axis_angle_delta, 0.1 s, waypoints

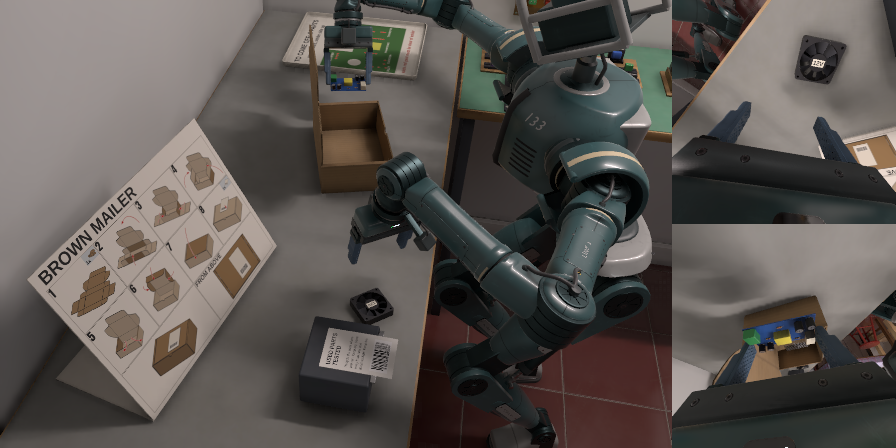R 449 -303 110, 1 56 -83, -100 1 0, 83. L 423 240 90, 11 -21 -97, 92 39 2, 88. Base. Camera 539 1081 946, -3 -73 -69, -100 4 1

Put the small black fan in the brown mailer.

right position: -0.8 0.5 0.1; rotation: 0.02 0.10 0.99 3.9; gripper: 7.6
left position: 1.2 5.1 -0.4; rotation: -0.45 -0.13 0.88 3.4
base: 0.1 0.0 0.0
